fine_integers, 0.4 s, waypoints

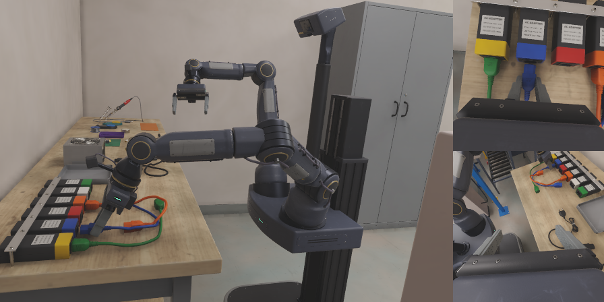R 423 -164 246, 14 72 -68, 97 -25 -7, 110. L 715 336 20, 47 0 -88, 0 -100 0, 25. Camera 632 1135 411, -26 -94 -23, -96 25 7
42316,-16427,24618,-19743,-14795,-7961,11000,71487,33599,2024,-30482,-63,-7583,2506

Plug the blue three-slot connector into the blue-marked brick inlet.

42323,-16424,24620,-19740,-14801,-7974,11000,72493,33602,2021,-30468,-196,-7561,0
